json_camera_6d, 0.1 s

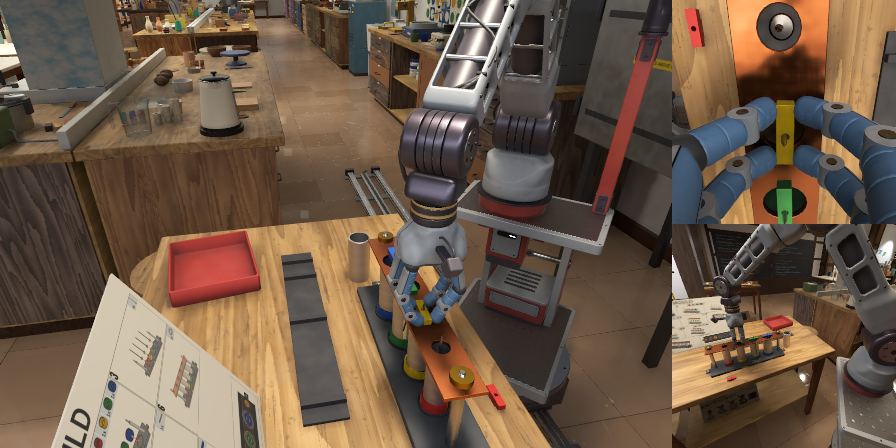R 130 122 657, 2 88 48, -98 10 -14, 9, tips 18 -11 147, 18 14 147, -18 13 147, -18 -13 147. Base. Camera 572, -2 -87 -48
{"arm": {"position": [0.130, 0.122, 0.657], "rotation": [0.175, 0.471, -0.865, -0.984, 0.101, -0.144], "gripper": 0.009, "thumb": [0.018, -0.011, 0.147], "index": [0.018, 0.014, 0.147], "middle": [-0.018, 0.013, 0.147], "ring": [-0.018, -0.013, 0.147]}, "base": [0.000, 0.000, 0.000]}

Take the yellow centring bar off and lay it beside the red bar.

{"arm": {"position": [0.130, 0.123, 0.658], "rotation": [0.175, 0.472, -0.864, -0.984, 0.103, -0.143], "gripper": 0.000, "thumb": [0.018, -0.005, 0.144], "index": [0.018, 0.005, 0.144], "middle": [-0.018, 0.007, 0.144], "ring": [-0.018, -0.007, 0.144]}, "base": [0.000, 0.000, 0.000]}
